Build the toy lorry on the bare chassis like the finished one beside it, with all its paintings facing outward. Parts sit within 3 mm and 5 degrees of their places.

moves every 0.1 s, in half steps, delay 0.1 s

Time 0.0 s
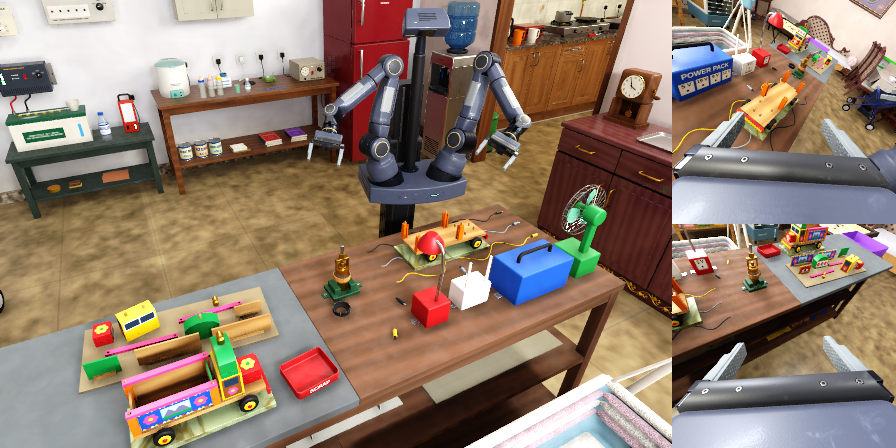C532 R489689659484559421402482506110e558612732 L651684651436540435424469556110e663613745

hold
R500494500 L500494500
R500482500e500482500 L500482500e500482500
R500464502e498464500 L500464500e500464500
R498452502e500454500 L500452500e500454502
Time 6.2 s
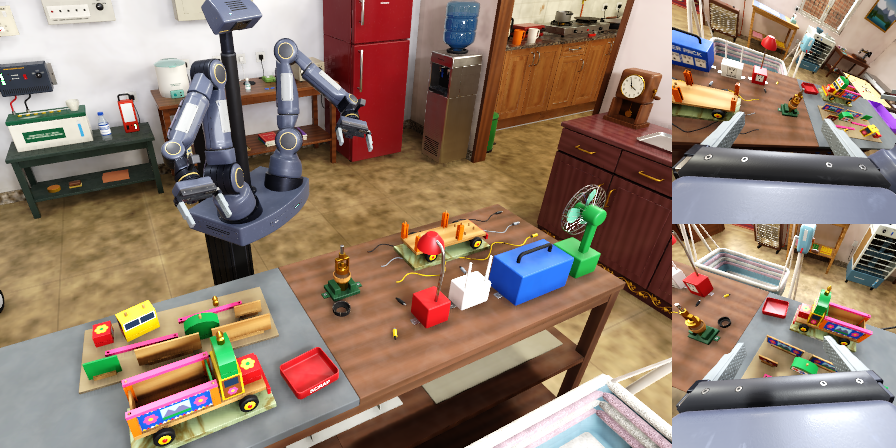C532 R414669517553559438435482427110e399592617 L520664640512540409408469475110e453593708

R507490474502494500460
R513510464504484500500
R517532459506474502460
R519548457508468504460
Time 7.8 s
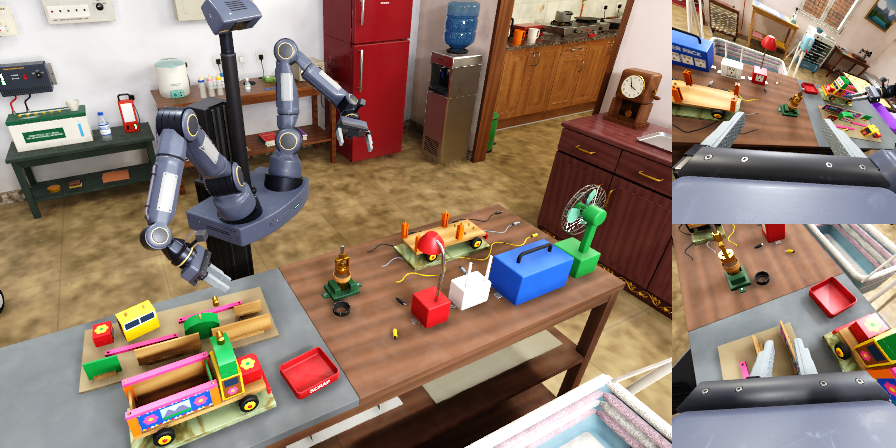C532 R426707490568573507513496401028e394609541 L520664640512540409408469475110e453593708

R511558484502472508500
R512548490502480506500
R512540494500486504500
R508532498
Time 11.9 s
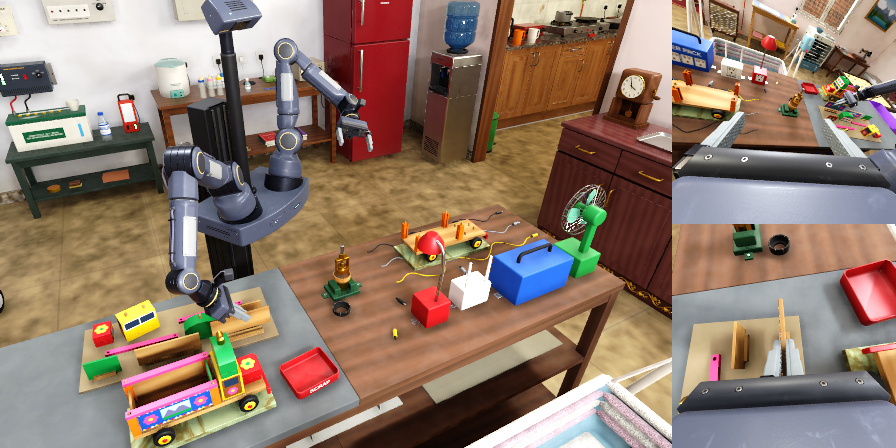C532 R437732488559577524538500407005e400626524 L520664640512540409408469475110e453593708

R498490502
hold
hold
R512478502
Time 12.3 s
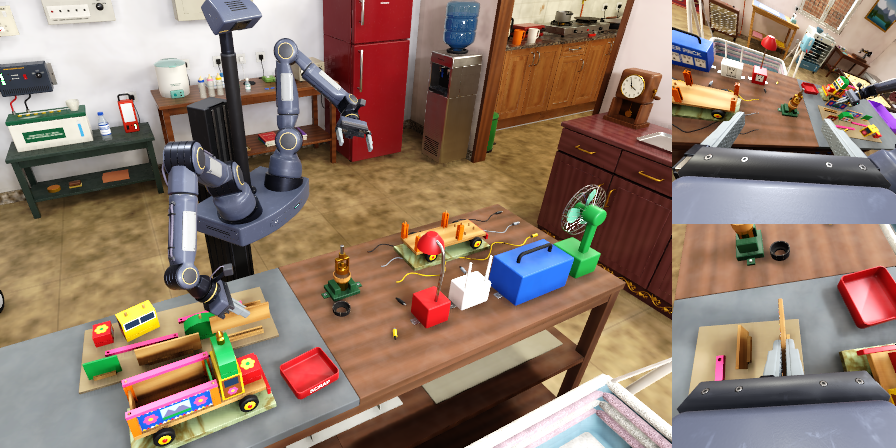C532 R437729488559577524538500408005e400625525 L520664640512540409408469475110e453593708

R526456503
R542436509
R553426514
R563420520
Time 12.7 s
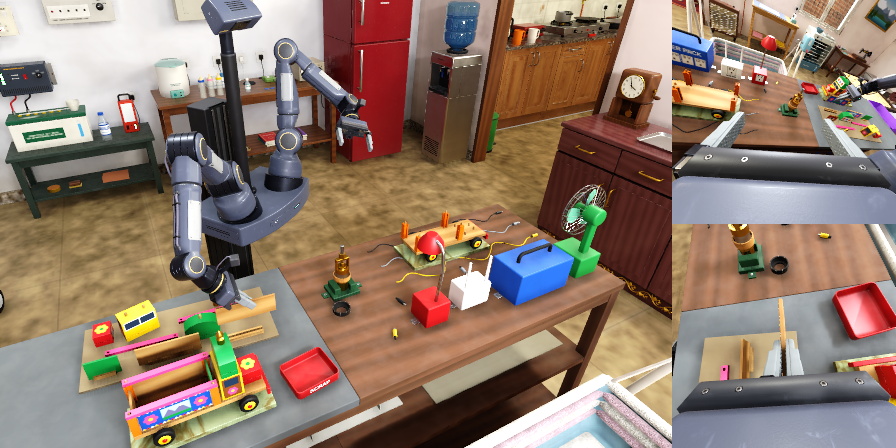C532 R445718489559577524538500408005e402617530 L520664640512540409408469475110e453593708

R571418528
R579422535
R583426539
R584434543
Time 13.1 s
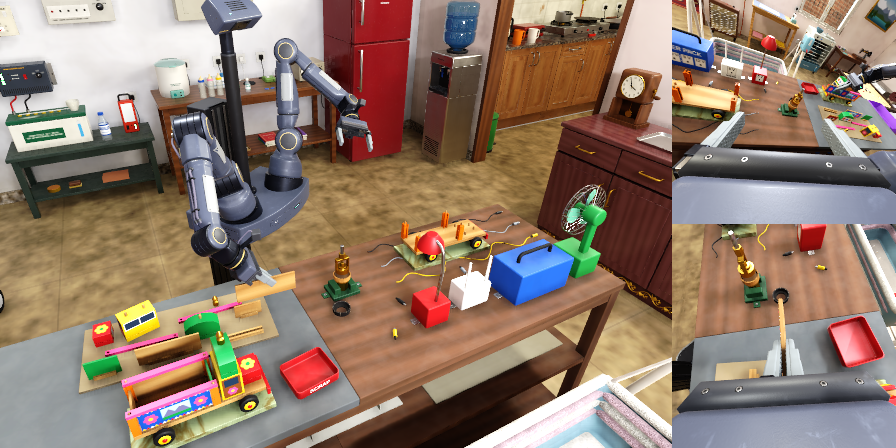C532 R461702496559577524538500408005e405608540 L520664640512540409408469475110e453593708

R584438547
R586444551500498498500
R588446555
R590450555
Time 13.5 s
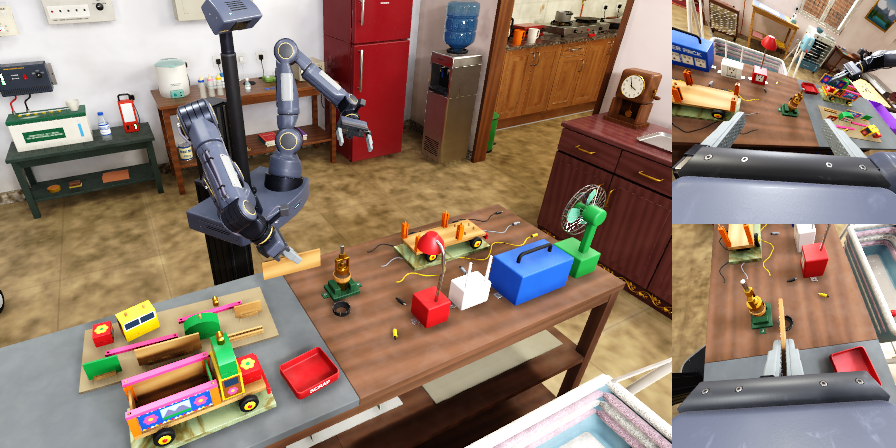C532 R477691505559577525539500408005e407604545 L520664640512540409408469475110e453593708

R590452559
R588458559
R588460563
R588466563
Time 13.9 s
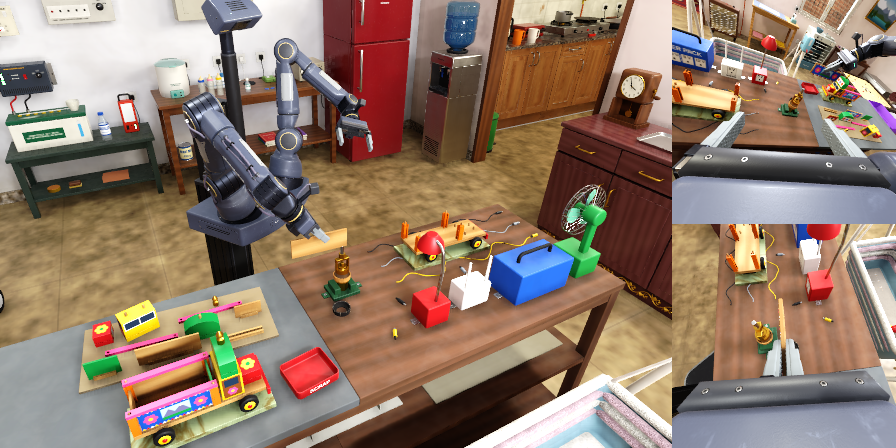C532 R496682517559577525539500408005e410601550 L520664640512540409408469475110e453593708

R588468563
R590470567
R588474567
R586478569
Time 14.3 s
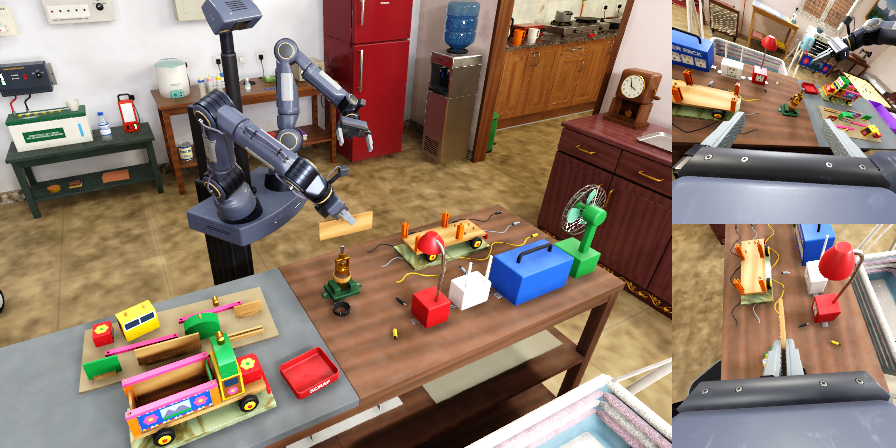C532 R516676530559577525539500408005e417601552 L520664640512540409408469475110e453593708

R586480569500498498500
R586484571
R589488573
R589492575
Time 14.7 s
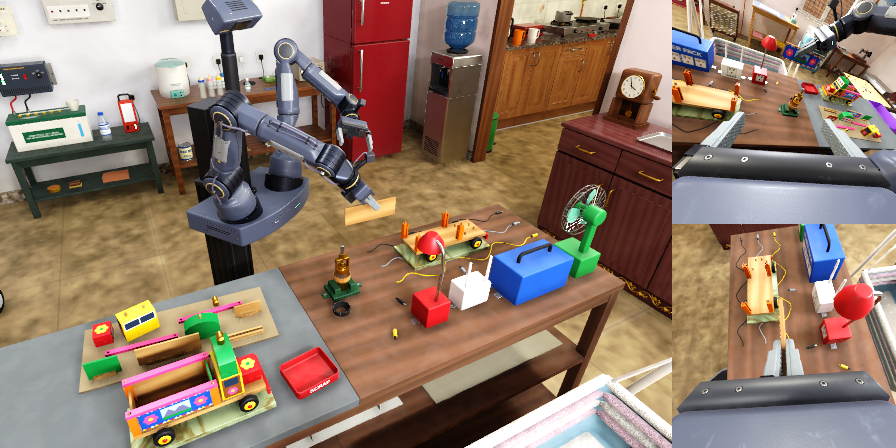C532 R537672547559577525540500408005e432603556 L520664640512540409408469475110e453593708

R585494573
R585498575
R585502577
R583510577
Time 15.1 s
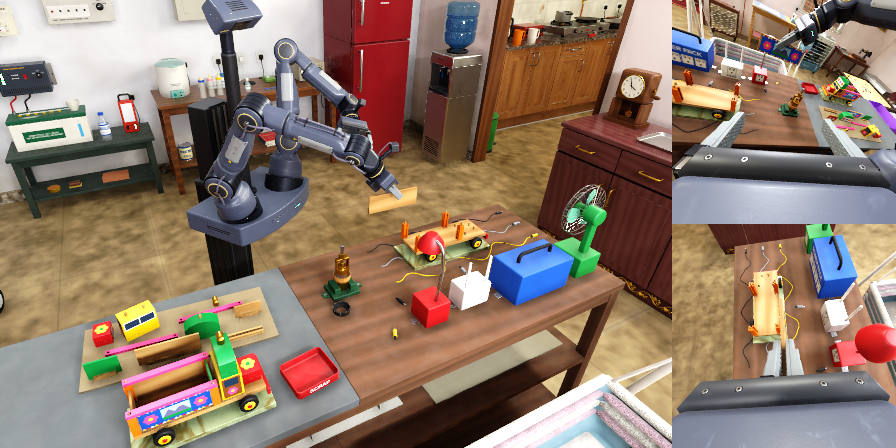C532 R555672562559577525540500408005e446607562 L520664640512540409408469475110e453593708

R581514579
R579520579e571542536
R573526578e569546538
R569534578500498500500
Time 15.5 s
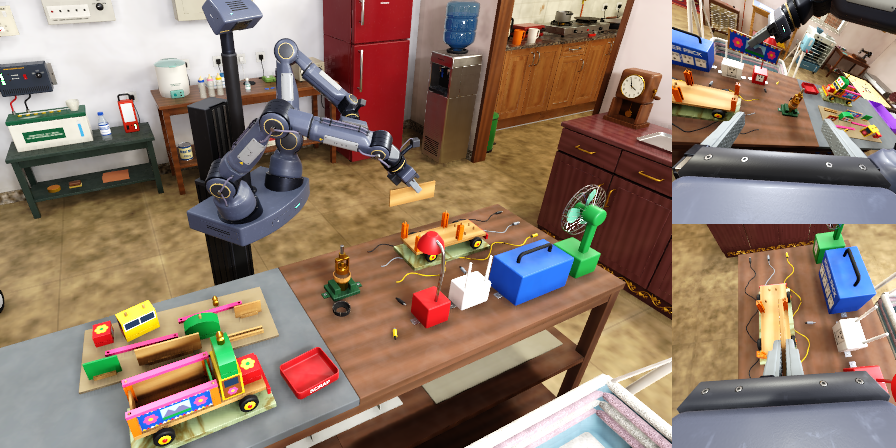C532 R570676577559577525540500408005e458612569 L520664640512540409409469475110e453593708

R567542580
R561554578
R553562574
R538566565
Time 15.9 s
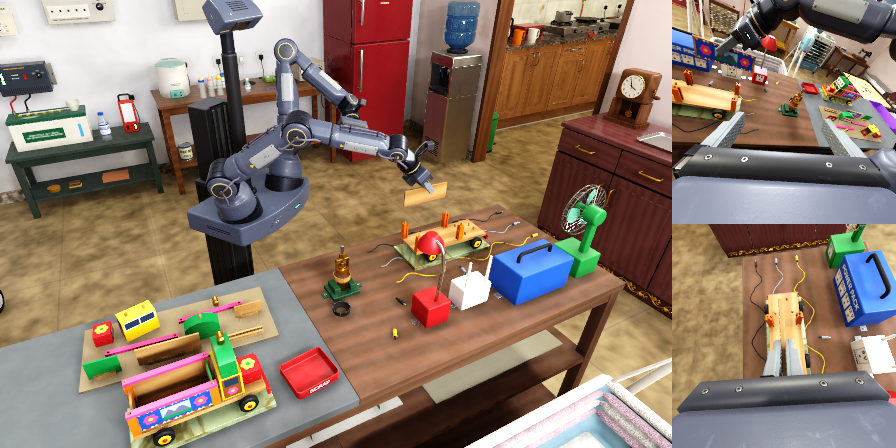C532 R584686593558577526541500409005e472624579 L520664640512540409408469475110e453593708

R526564553
R513560542502500498500
R505548530
R501536520
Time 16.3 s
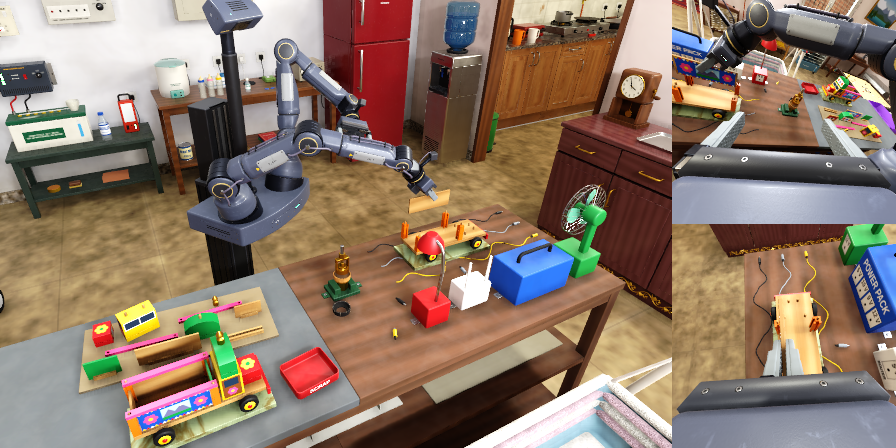C532 R590700604559577526541500409005e479634586 L520664640512540409409469475110e453593708

R498524512
R496512504
hold
hold
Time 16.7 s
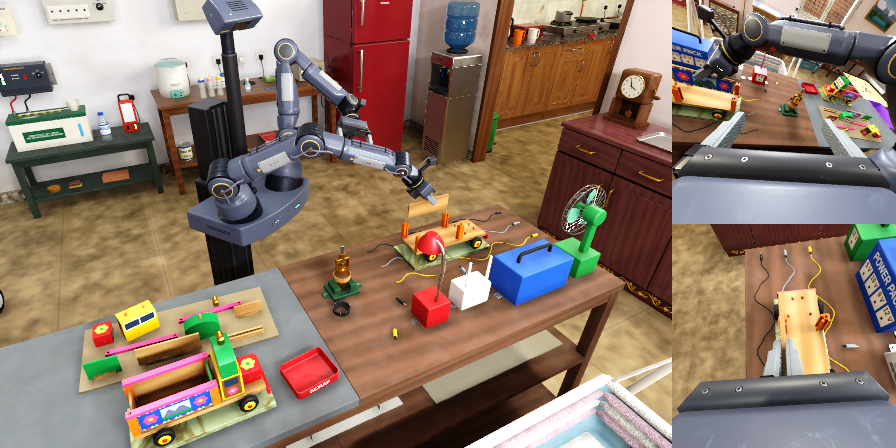C532 R590705607559577526541500409005e480636587 L520664640512540409408469475110e453593708

hold
R498496500
hold
R496500500
R496506500498500502500
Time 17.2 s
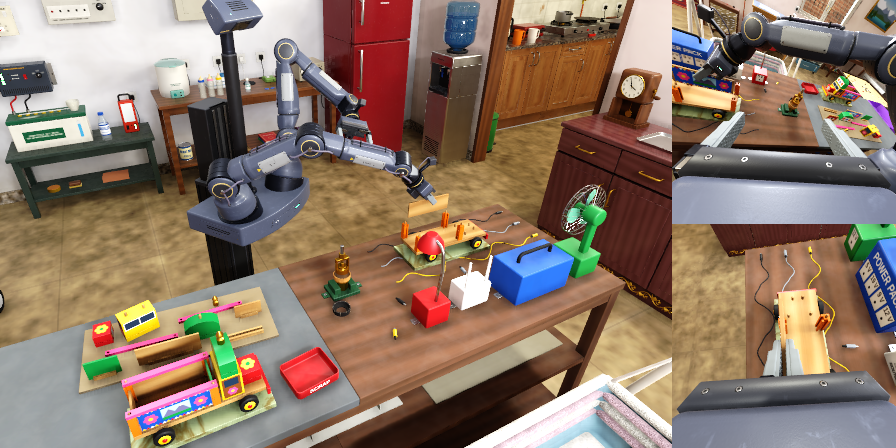C532 R590704607559577526541500409005e480637587 L520664640512540409408469475110e453593708

R496508500
R496510500498500502500
R496510498
R496510500500500502500
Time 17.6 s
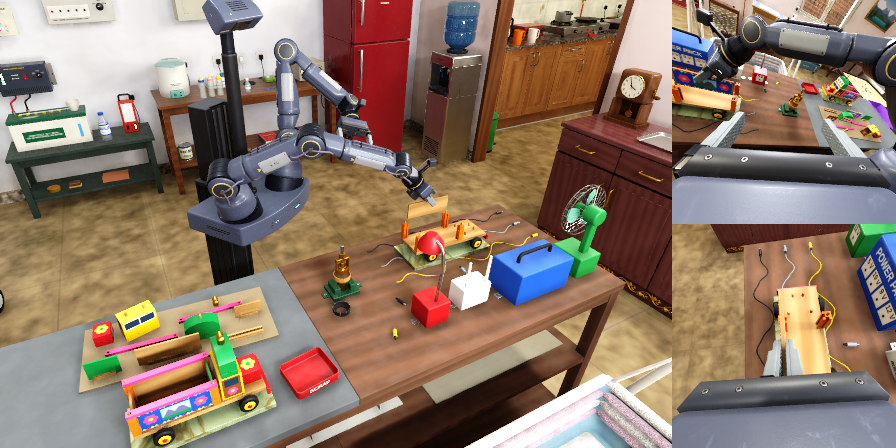C532 R590707607558578525541500409005e481637588 L520664640512540409408469475110e453593708

R496510500500500502500
R496510500498500502500
R496510500
R496510500
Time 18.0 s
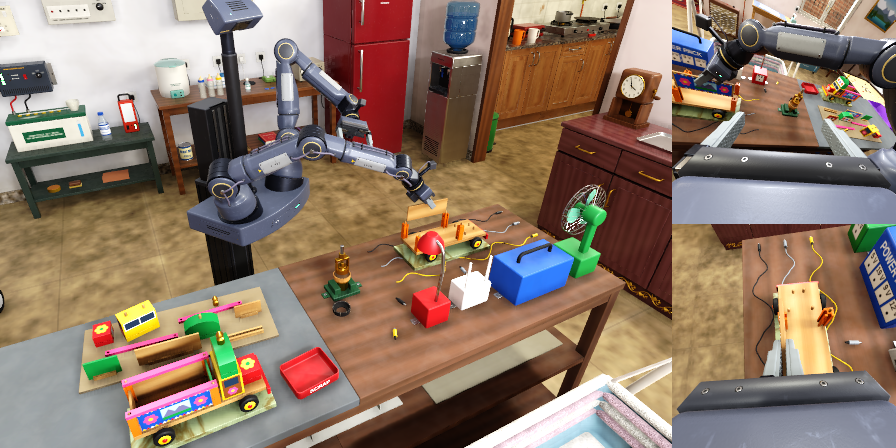C532 R590709607556579525541500409005e482639588 L520664640512540409408469475110e453593708

R498508498
R500504500
R500502500
R498504500502500498500
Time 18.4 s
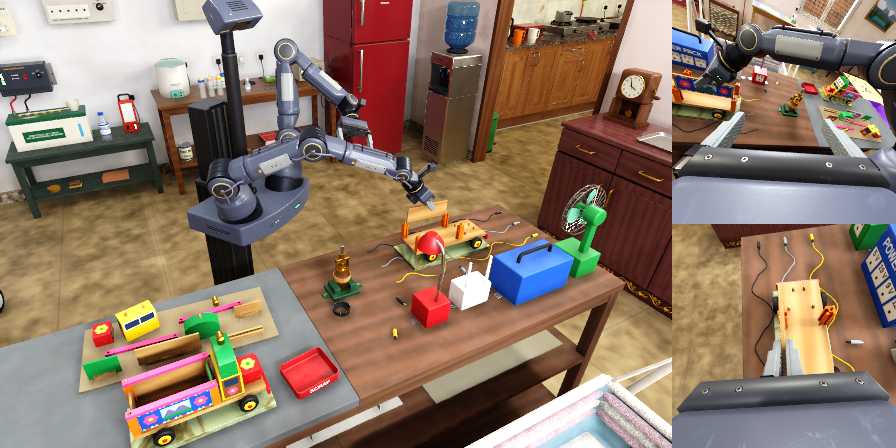C532 R590711607556579525541499409005e482640589 L520664640512540409408469475110e453593708

R496508500
R496510498502500496500
R496510500
R496508498
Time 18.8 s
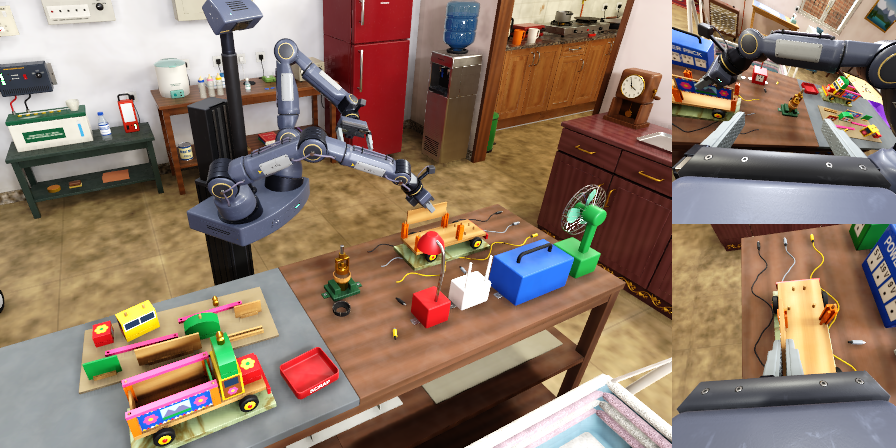C532 R590714607558577526541500409005e482640587 L520664640512540409408469475110e453593708

R496508498
R496510498
R498510500
R498510500
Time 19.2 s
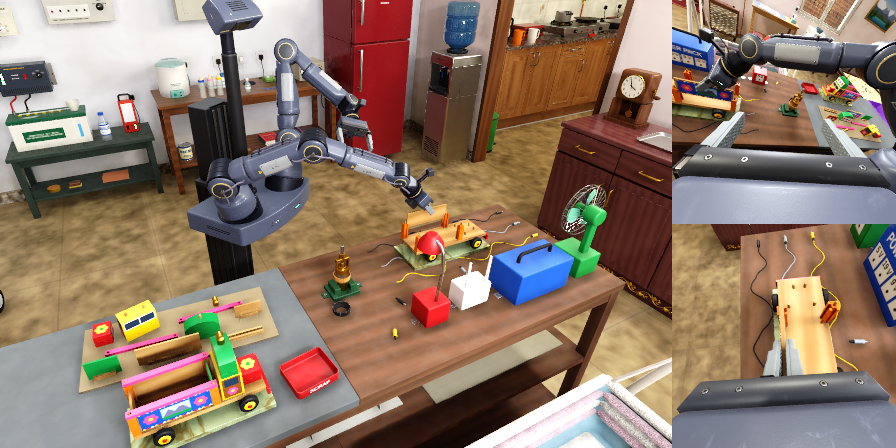C532 R590716607558577526541500409005e483641587 L520664640512540409408469475110e453593708

R498510500
R496510498
R496510498
R498508498
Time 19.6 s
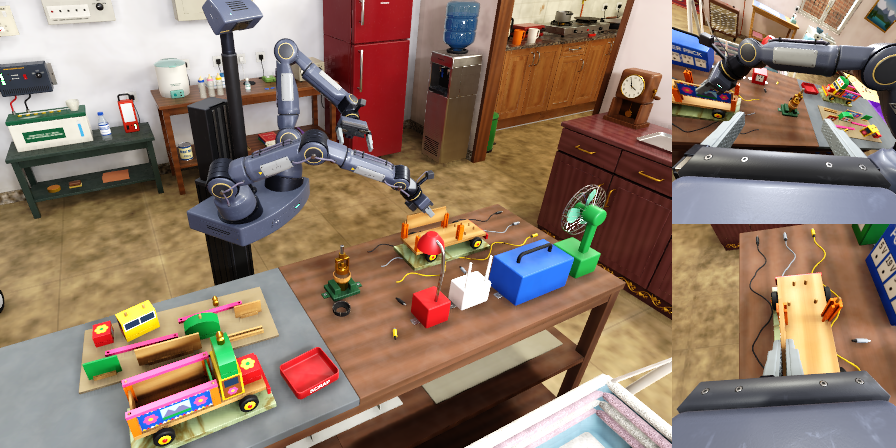C532 R590718607558577526541500409005e483642587 L520664640512540409408469475110e453593708

R498508500
R498508500
R496510500
R496510498
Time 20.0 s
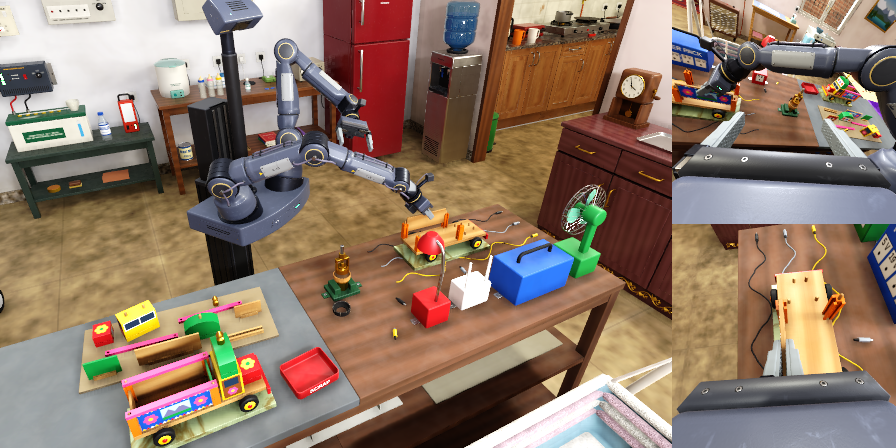C532 R590721607558577526541500409005e484644587 L520664640512540409408469475110e453593708

R496510498
R498510500
R498510500
R498508500
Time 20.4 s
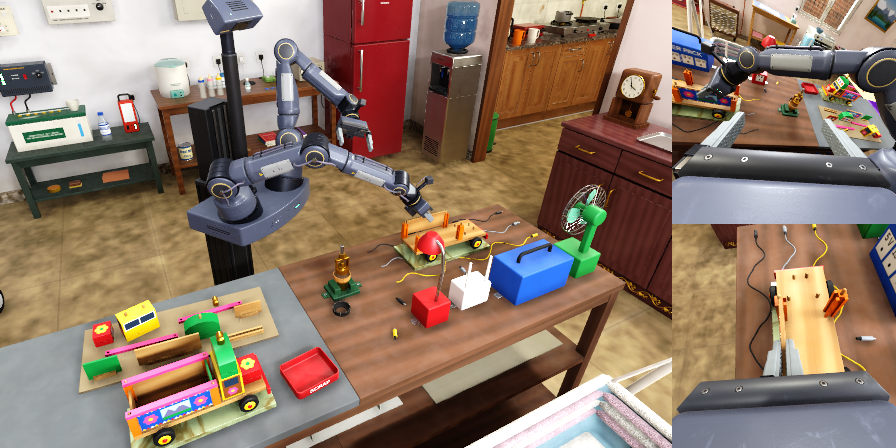C532 R590723607558577526541500409005e484645587 L520664640512540409408469475110e453593708

R498508498
R496510500
R496510500
R498508500
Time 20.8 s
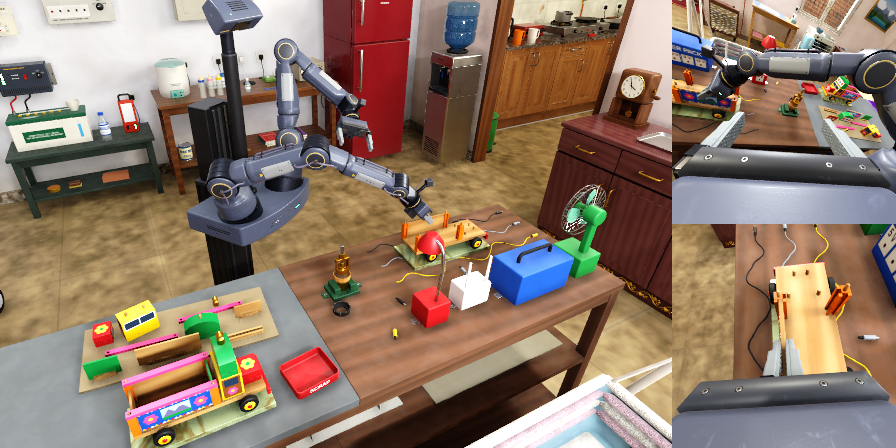C532 R589726607558577526541500409005e485647587 L520664640512540409408469475110e453593708

hold
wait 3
R496500498500500500512
hold
hold
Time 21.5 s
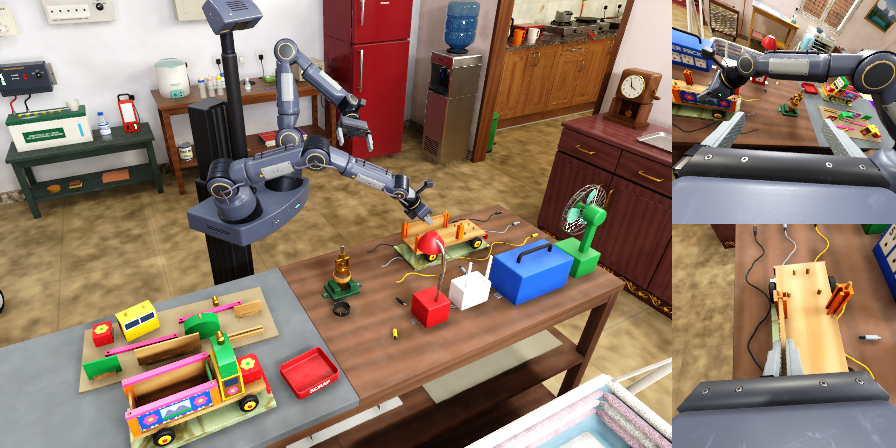C532 R590726607558577526541500409005e485647586 L520664640512540409408469475110e453593708

hold
R496492498
R494486498
R490476496
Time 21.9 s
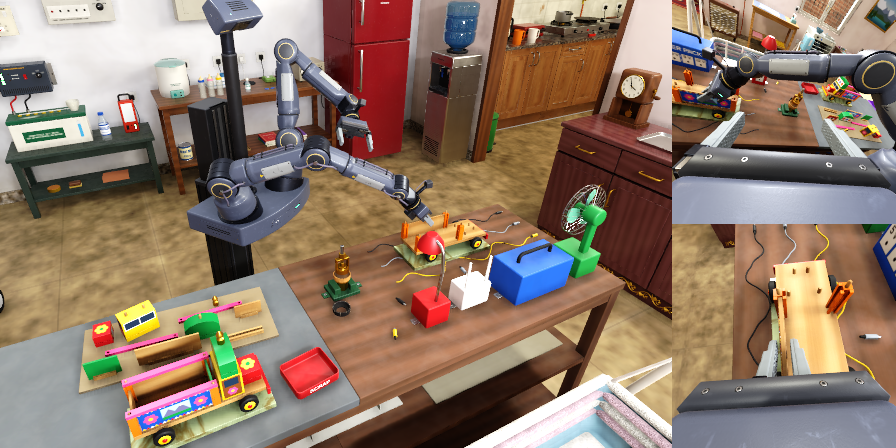C532 R589726607558577526541500409017e485647586 L520664640512540409408469475110e453593708

R486464494
R482450493
R478444491
R478444491
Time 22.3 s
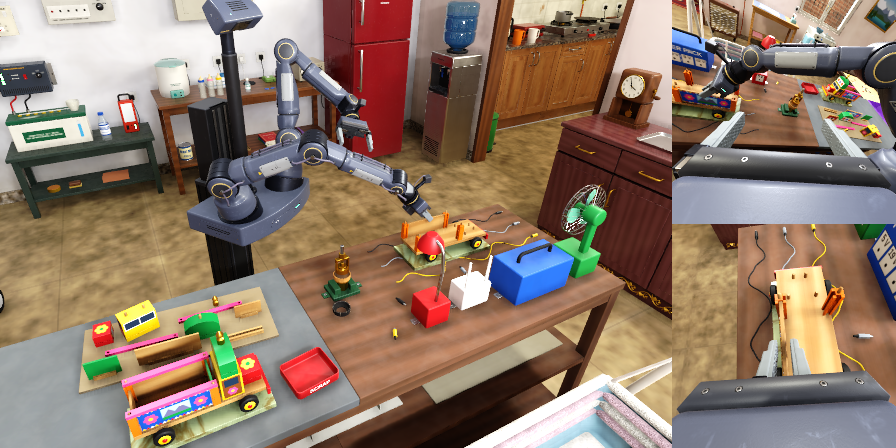C532 R587720606558577526541500409017e482640585 L520664640512540409408469475110e453593708

R482454493
R486468494
hold
R496494498
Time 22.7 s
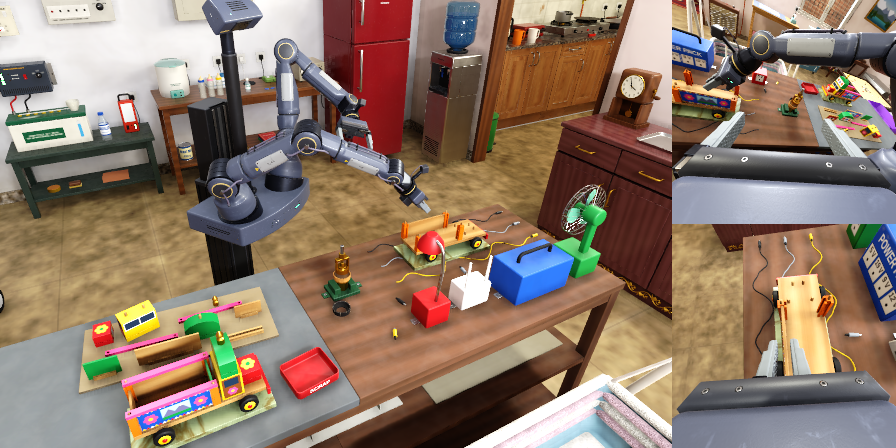C532 R584710604558577526541500409017e478632584 L520664640512540409408469475110e453593708

hold
hold
hold
hold
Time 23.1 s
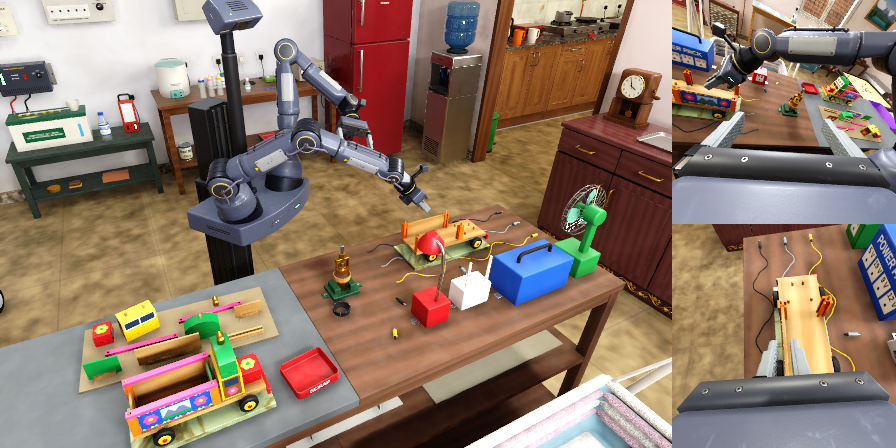C532 R583710604558577526541500409017e478632584 L520664640512540409408469475110e453593708

R496500496
hold
hold
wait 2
R493484476500500500511
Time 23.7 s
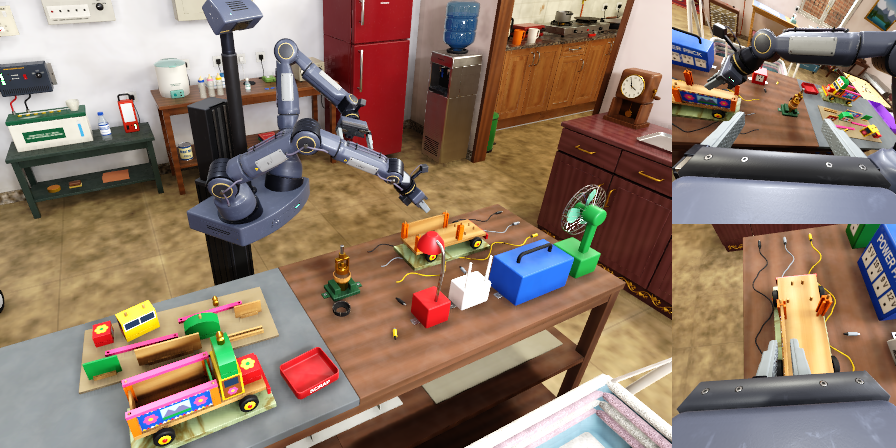C532 R583710604558577526541500409017e478632584 L520664640512540409408469475110e453593708

R486468452500502498500
R476456427502514496500
R465454413504526494500
R453454398504536490500
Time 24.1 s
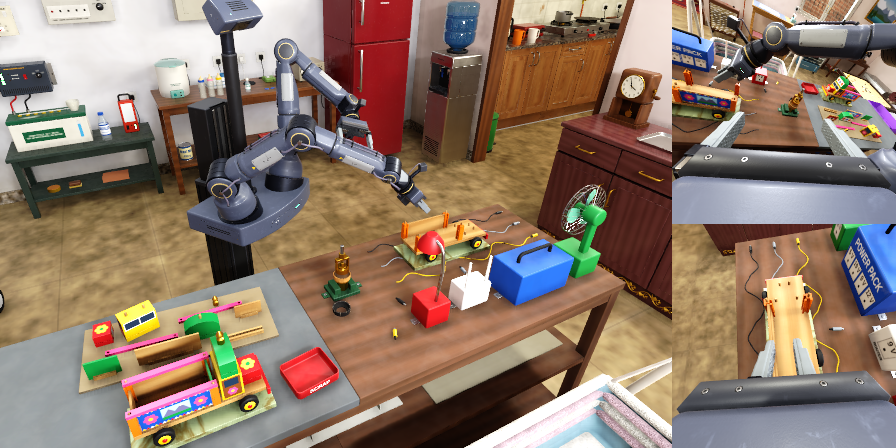C532 R580704593561576523535500406028e474627580 L520664640512540409408469475110e453593708

R440456390504540488500
R432460392502540486500
R426466394501542484500
R421472399499542484500
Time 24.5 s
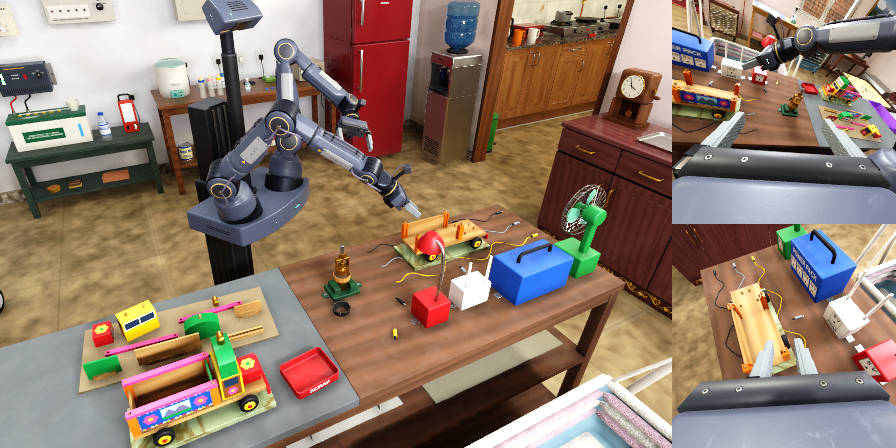C532 R568695571572569505507500400028e461614574 L520664640512540409408469475110e453593708

R417474399497542484500
R415478401497540484500
R411482403498540486500
R407484403496542486500
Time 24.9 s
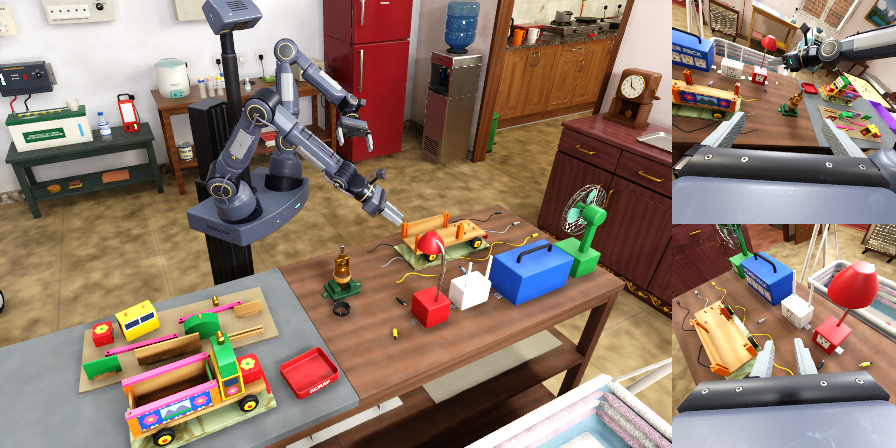C532 R550690549578560482477500403028e448605571 L520664640512540409408469475110e453593708

R405486405494542486500
R399490405494542488500e464480503
R397492407494542490500
R397492411494542492500
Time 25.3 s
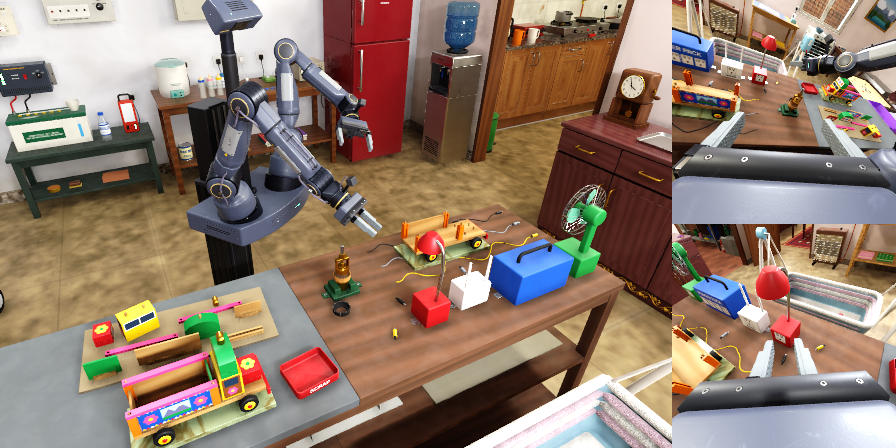C532 R527688527573551454446500416028e436599569 L520664640512540409408469475110e453593708

R393496412494544494500
R389498414494544494500
R389500418496542496500e480496497
R387502418496542496500e484496497
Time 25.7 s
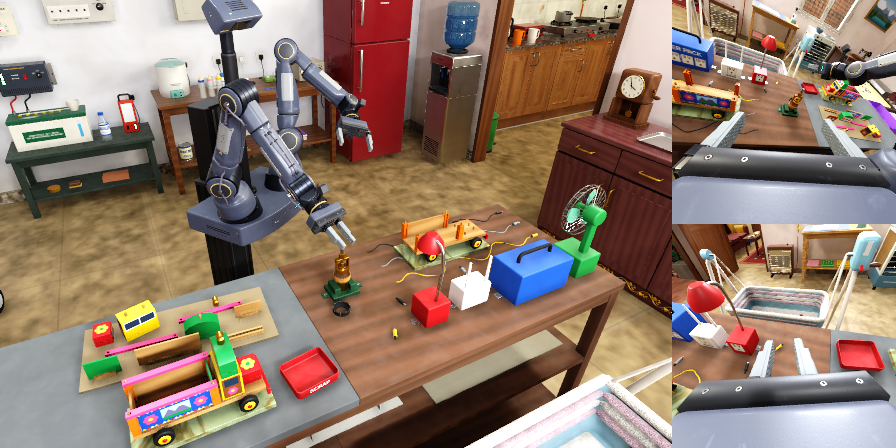C532 R505687509557546432423500436028e430597568 L520664640512540409408469475110e453593708

R385502420496542498500e488498494
R383506422498544500500
R383506426500542500500
R379508426502544500500
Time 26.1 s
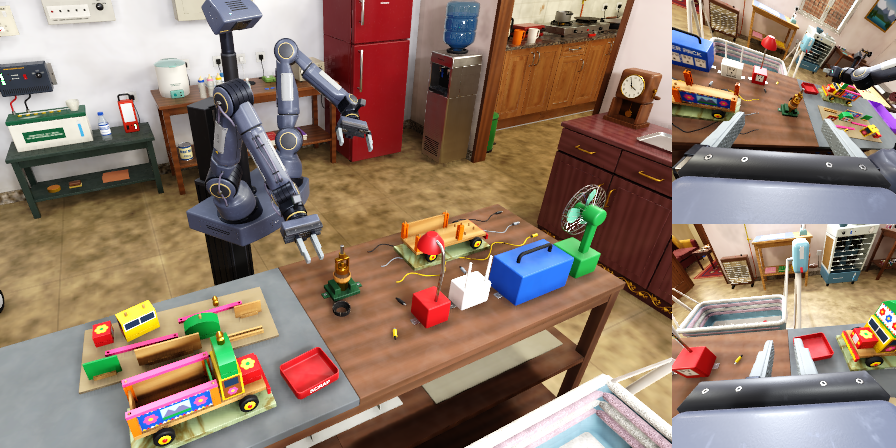C532 R484688495537544418409500459028e428596567 L520664640512540409408469475110e453593708

R379510428502542502500
R380514432504542502500e504506488
R378516436506542502500e508508488
R378516440508542500500e509510484
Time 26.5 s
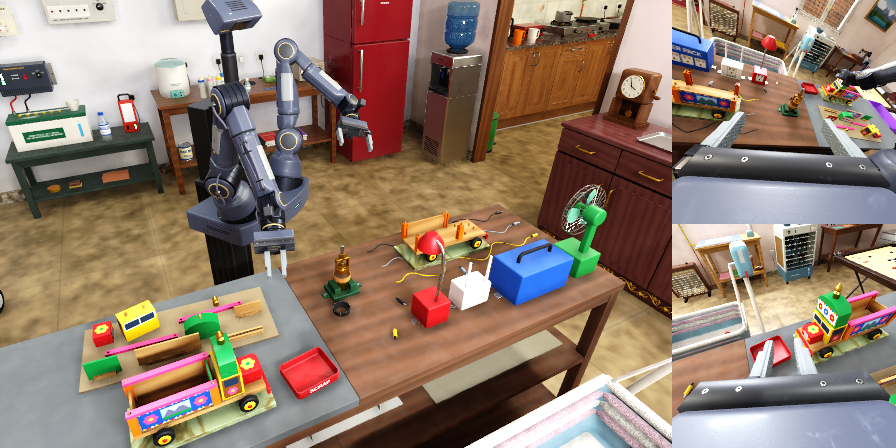C532 R456692478507547412400500492028e426598563 L520664640512540409408469475110e453593708

R376518440508544500500
R376522444510542500500
R378524448512542498500
R376524452512542498500
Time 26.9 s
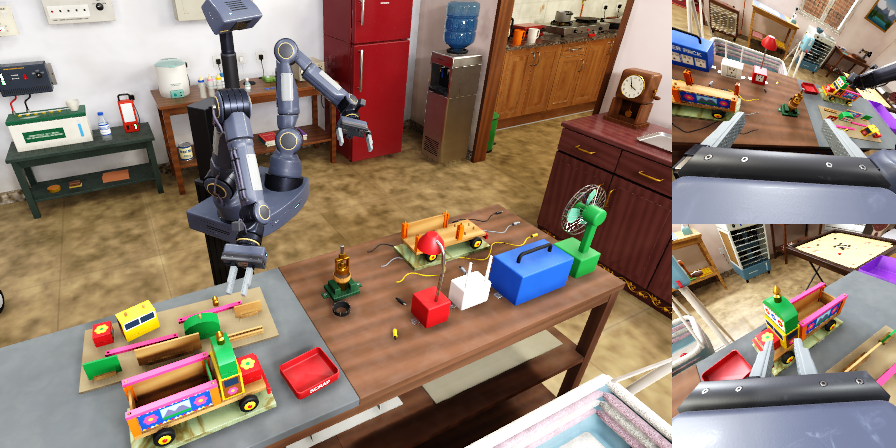C532 R430696466481554418403500523028e429601558 L520664640512540409408469475110e453593708

R378526456514542496500
R377528458514542494500
R375532460514542494500
R377534464512542492500
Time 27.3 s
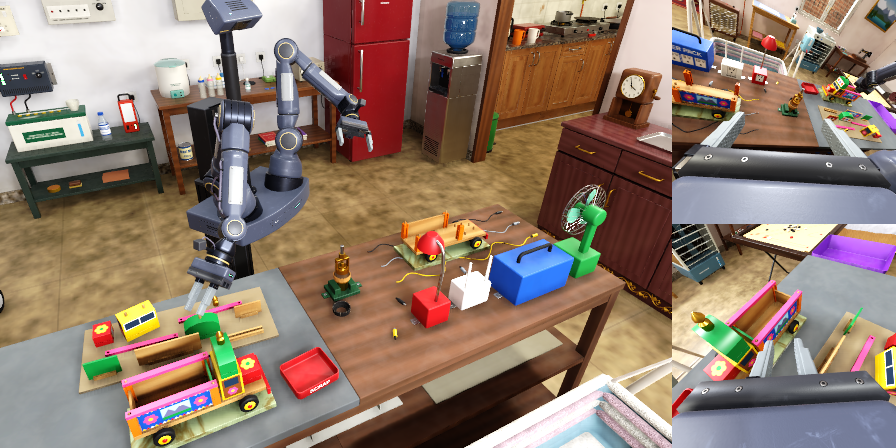C532 R404702456460562433414500551028e431607548 L520664640512540409408469475110e453593708

R379536470512542490500
R377540474512542490500
R379544480512542490500
R379550486510542490500
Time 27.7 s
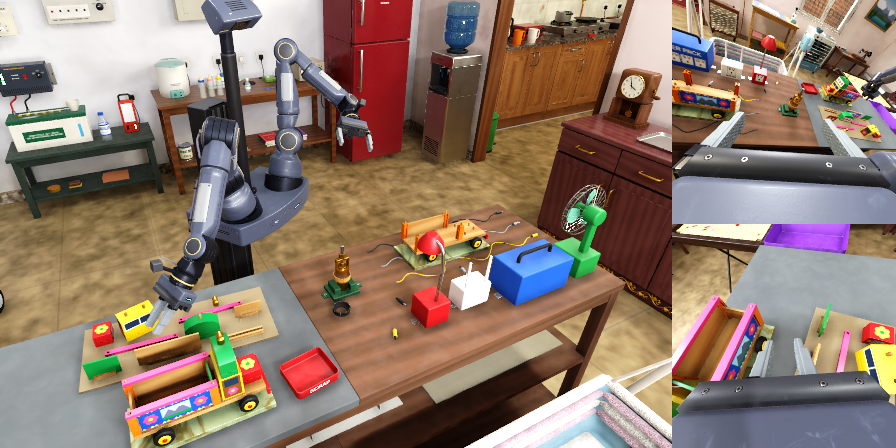C532 R382710451448569450431500572028e423613537 L520664640512540409408469475110e453593708

R382550492508542490500
R390550500506538490500
R404548505504534492500
R424542511502522496500
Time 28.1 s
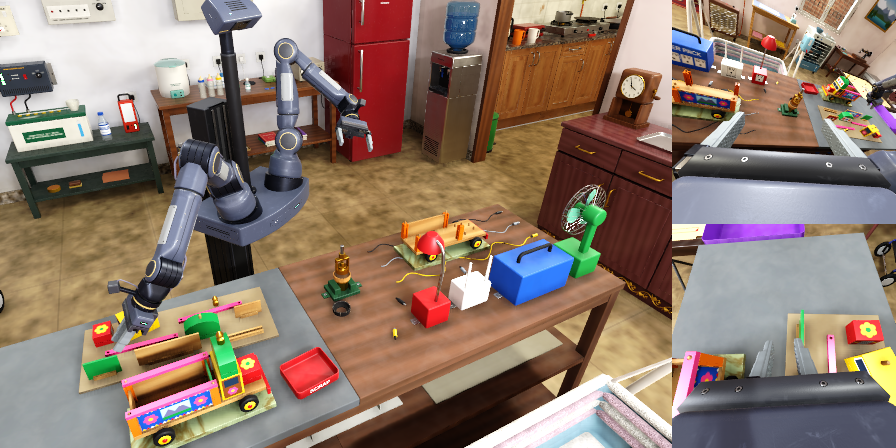C532 R359721449442576470454500589028e410624525 L520664640512540409408469475110e453593708

R440534510500510498500
R458524509
R474516509
R488506506
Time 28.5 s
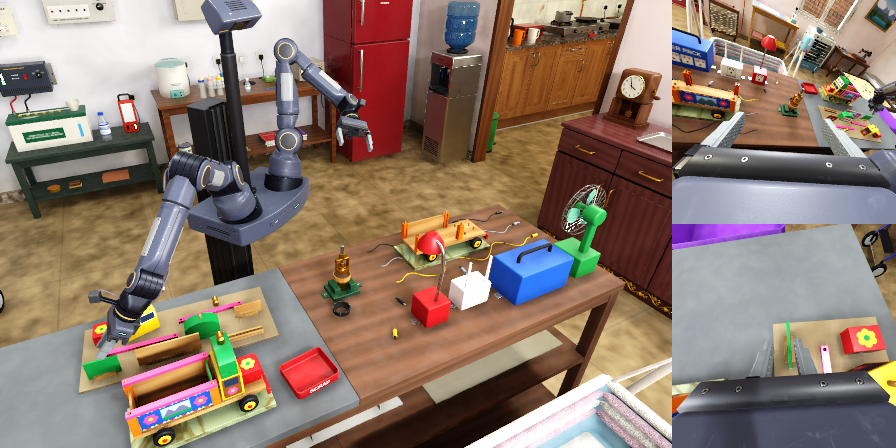C532 R347728450441577475461500592028e404631520 L520664640512540409408469475110e453593708

R496500504
hold
R500498502500502500500
hold
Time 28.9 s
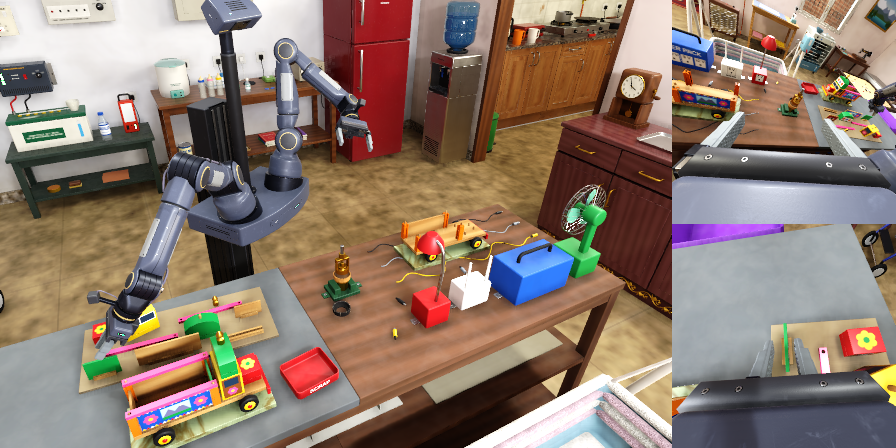C532 R346729451441577475461500592028e403632520 L520664640512540409408469475110e453593708

hold
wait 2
R500498504
R502496506
hold
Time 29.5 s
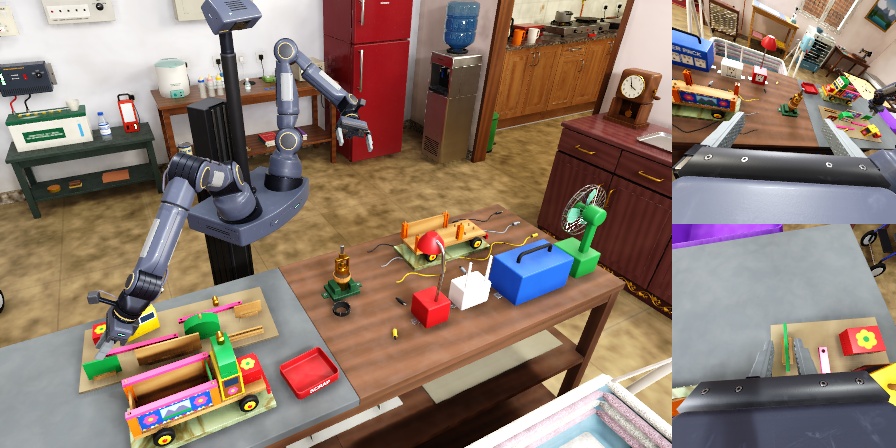C532 R346729451441577476462500592028e403632520 L520664640512540409408469475110e453593708

hold
hold
R492512500
R486526500
R482542499
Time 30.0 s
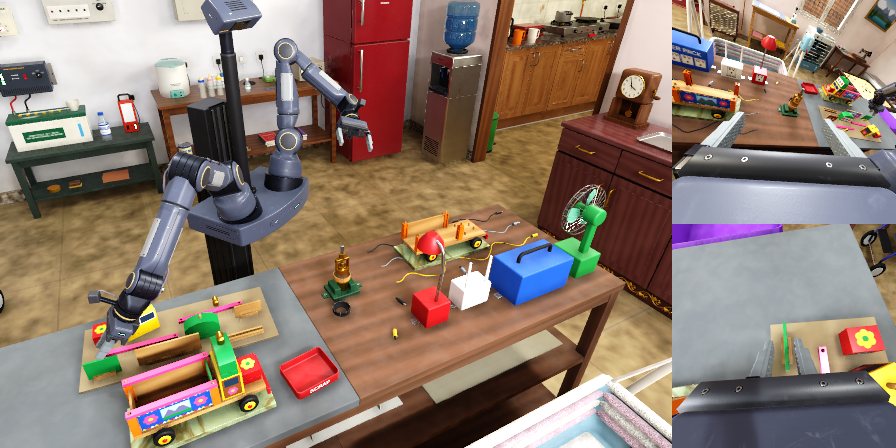C532 R346730451441577475462500592028e403634519 L520664640512540409408469475110e453593708

R480546497
R484540497
R488528496
R494514498
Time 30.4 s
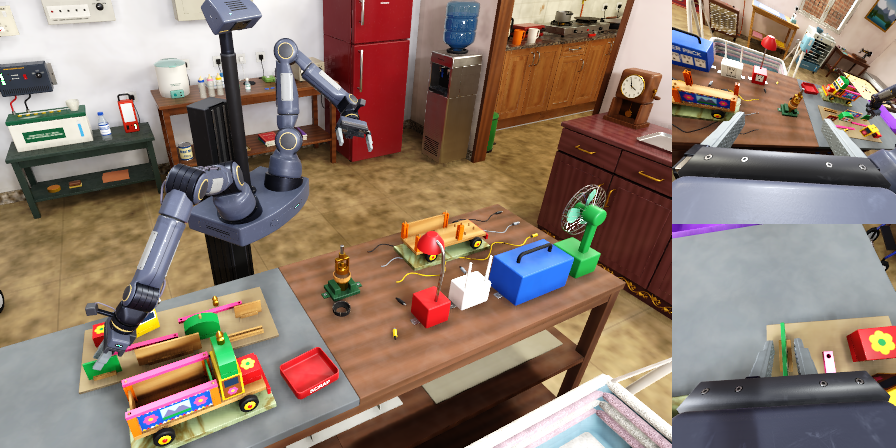C532 R342739450441577476462500592028e401641516 L520664640512540409408469475110e453593708

hold
hold
R500496504500500500472
hold
hold
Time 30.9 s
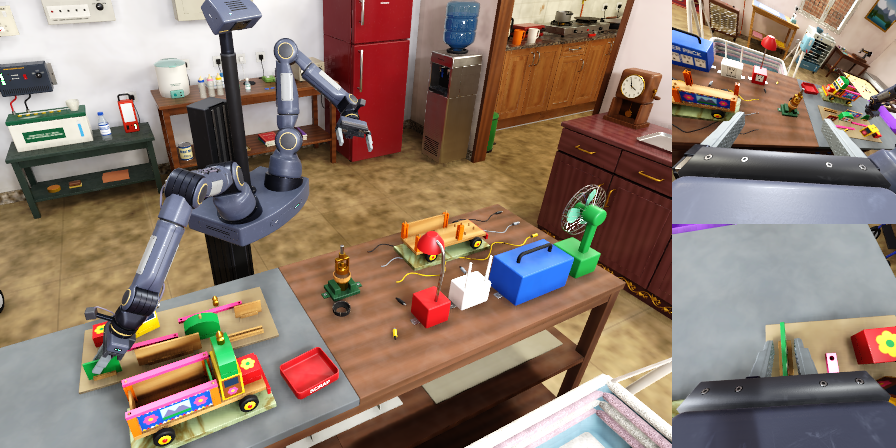C532 R342741450441577476462500592028e401642516 L520664640512540409408469475110e453593708

hold
hold
hold
hold
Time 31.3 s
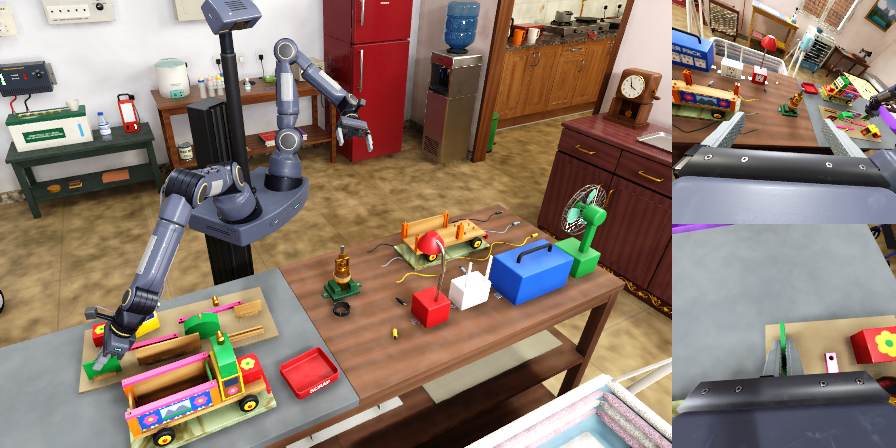C532 R342741450441577476462500592005e401642516 L520664640512540409408469475110e453593708

R500488502
R500476502
R500460502
R500446502
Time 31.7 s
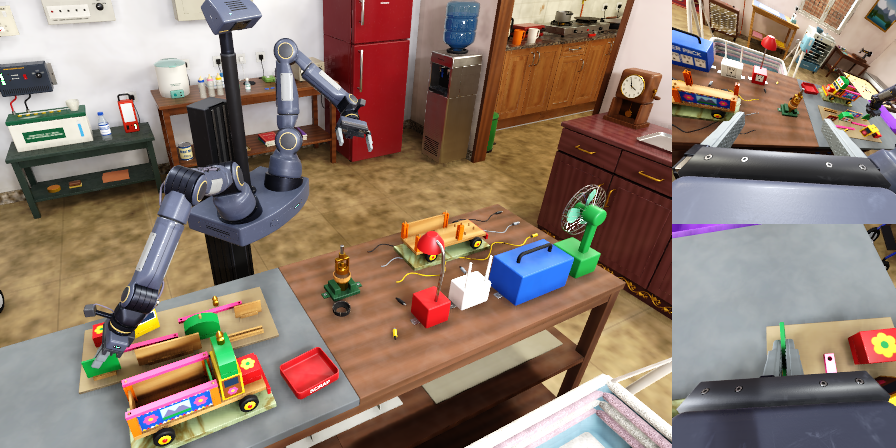C532 R342738450441577476462500592005e401640516 L520664640512540409408469475110e453593708

R500432502
R500426502
R500436502
R500452502
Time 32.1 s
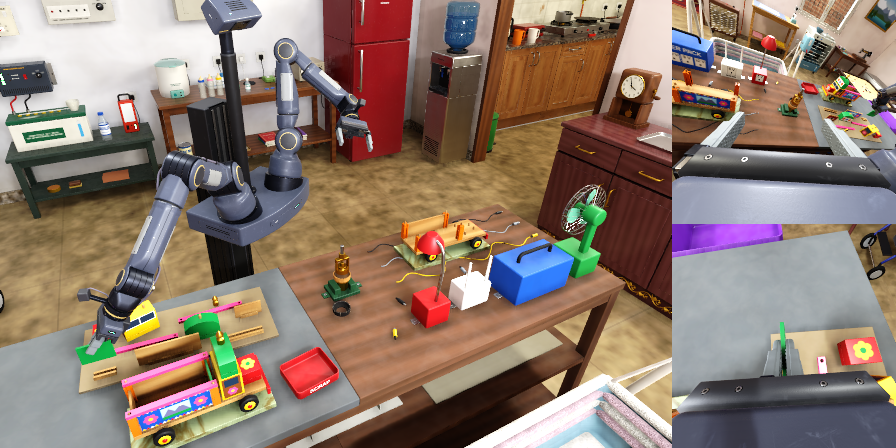C532 R342724450441577475462500592005e399631521 L520664640512540409408469475110e453593708

R498472502
hold
hold
hold
B502503500
